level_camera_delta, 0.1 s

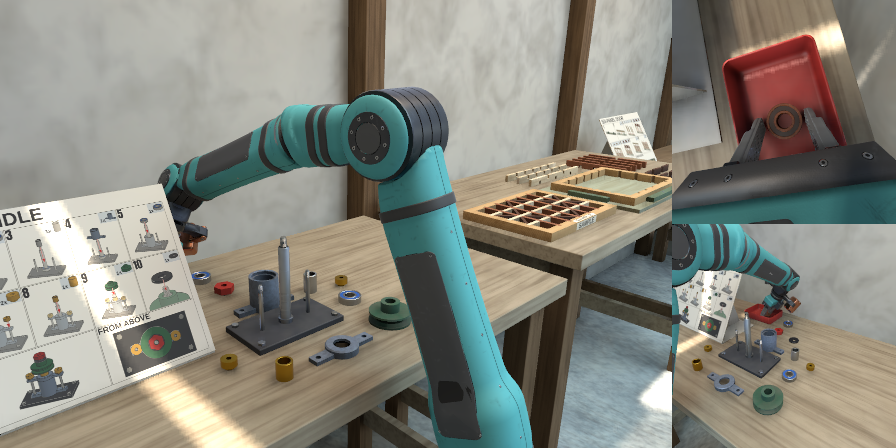R -402 468 1030, -38 87 -32, -64 0 77, 55. Base. Camera 489, 0 31 95, 100 0 0

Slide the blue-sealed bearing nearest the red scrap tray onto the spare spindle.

R500487501500500500506 B500500500
